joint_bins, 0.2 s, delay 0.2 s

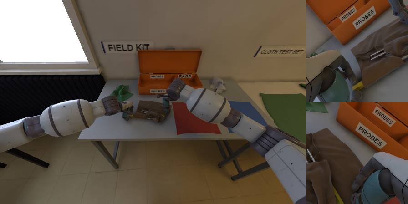R joints 72 36 -60 102 42 -84 50, 712 -96 843, -24 -1 -97, 97 9 -24, 6, tips 21 45 153, 30 72 154, 6 71 154. L joints 77 53 -77 113 34 -60 57, 680 169 820, -1 0 -100, -98 21 1, 2, tips 25 -41 133, 27 -72 135, 9 -56 79. Torso joints 482. Base. Head 0 45. Camera 195 0 1448, 71 0 -71, 0 -100 0

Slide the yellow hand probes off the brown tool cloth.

128 128 128 128 128 128 128 17 128 128 128 128 128 128 128 128 128 128 129 128 128 129 129 127 0 128 128 128 128 128 128 128 128 128 128 128 128 128 128 128
